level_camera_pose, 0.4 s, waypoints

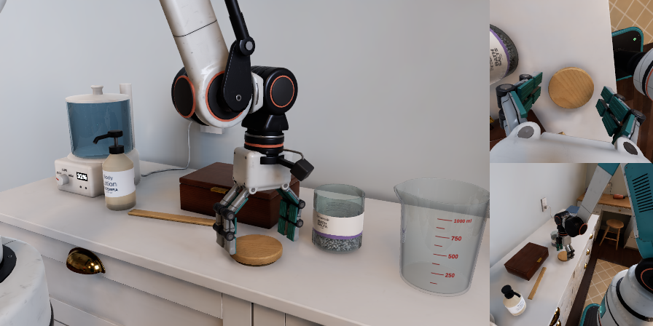R 21 321 670, -5 100 -3, -86 -6 -50, 110. Camera 353, 0 27 96, 100 0 0
R505580417495600497414494450110

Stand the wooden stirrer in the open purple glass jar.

R505574417495600497414494450110
